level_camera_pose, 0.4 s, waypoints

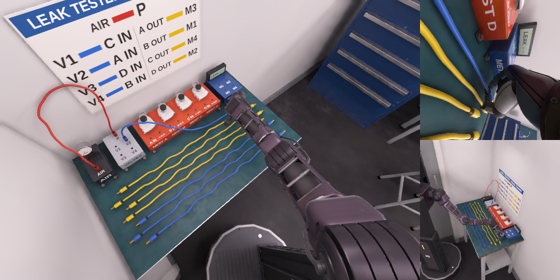R 176 710 537, 63 74 22, -42 9 90, 2, tips 13 27 91, 16 47 93, 5 36 55, -8 33 50, -17 31 46. Base. Camera 1525, 3 89 45, 100 -4 0
R544677384563574522458509590002t500500500i500500500m500500500r500500500l500500500 B500500500

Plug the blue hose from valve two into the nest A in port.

R528650372535594506483500598000t505523485i505478481m500500501l501500500
